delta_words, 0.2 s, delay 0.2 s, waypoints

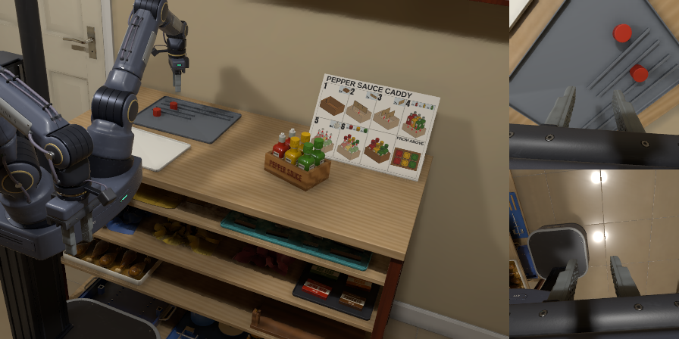R -309 720 893, 0 100 0, -39 0 -92, 40. L -245 816 2002, 0 100 1, -28 -1 96, 46. Base. Camera 962, 4 50 86, 100 -7 0

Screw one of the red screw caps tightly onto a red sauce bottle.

R right 1 tipaway 0 L left 73 down 22 away 12 ccw 31 B500500500
